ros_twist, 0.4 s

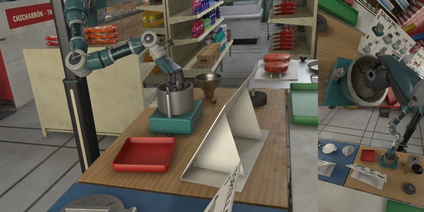R 518 -404 158, -1 0 -100, 81 -59 -1, 28, tips 15 26 124, 24 68 125, 6 69 126, -10 40 64, -21 40 58. Base. Camera 689 -1708 588, -17 92 -36, 98 15 -9

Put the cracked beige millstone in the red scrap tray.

twist: {linear: {x: 0.002, y: -0.001, z: 0.080}, angular: {x: 0.00, y: 0.00, z: 0.00}}
gripper: {position: 0.012}
thumb: {thumb_x: 0.001, thumb_y: 0.010, thumb_z: -0.005}
index: {index_x: -0.001, index_y: -0.011, index_z: -0.002}
middle: {middle_x: -0.001, middle_y: -0.011, middle_z: -0.003}
ring: {ring_x: 0.000, ring_y: 0.000, ring_z: -0.010}
little: {little_x: -0.001, little_y: -0.001, little_z: -0.007}
cmd_vel: {linear: {x: 0.000, y: 0.000}, angular: {z: 0.000}}
